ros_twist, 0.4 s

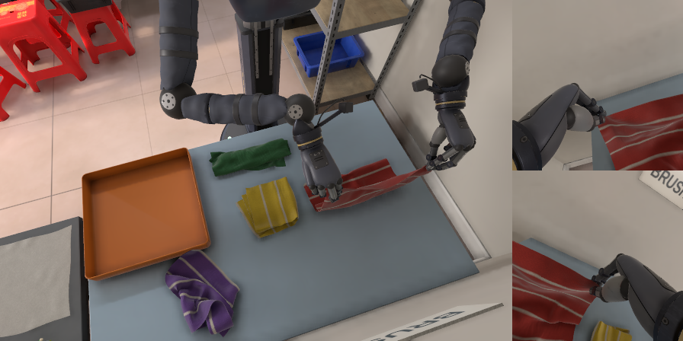R 608 -22 167, 31 20 -93, 95 -6 31, 0, tips 15 38 126, 25 50 126, 6 52 127, -10 43 56, -22 42 51. L 617 231 188, 32 -32 -89, -95 -12 -29, 0, tips 15 -40 125, 23 -48 125, 5 -47 126, -10 -43 56, -22 -42 50. Base. Camera 829 -262 847, -44 10 -89, 28 96 -3

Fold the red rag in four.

right_twist: {linear: {x: 0.073, y: 0.000, z: -0.074}, angular: {x: 0.00, y: -0.06, z: -0.01}}
right_gripper: {position: 0.000}
right_thumb: {thumb_x: 0.000, thumb_y: 0.000, thumb_z: 0.000}
right_index: {index_x: 0.000, index_y: 0.000, index_z: 0.000}
right_middle: {middle_x: 0.000, middle_y: 0.000, middle_z: 0.000}
right_ring: {ring_x: 0.000, ring_y: 0.000, ring_z: 0.000}
right_little: {little_x: 0.000, little_y: 0.000, little_z: 0.000}
left_twist: {linear: {x: 0.079, y: -0.001, z: -0.076}, angular: {x: 0.00, y: -0.06, z: 0.03}}
left_gripper: {position: 0.000}
left_thumb: {thumb_x: 0.000, thumb_y: 0.000, thumb_z: 0.000}
left_index: {index_x: 0.000, index_y: 0.000, index_z: 0.000}
left_middle: {middle_x: 0.000, middle_y: 0.000, middle_z: 0.000}
left_ring: {ring_x: 0.000, ring_y: 0.000, ring_z: 0.000}
left_little: {little_x: 0.000, little_y: 0.000, little_z: 0.000}
cmd_vel: {linear: {x: 0.000, y: 0.000}, angular: {z: 0.000}}
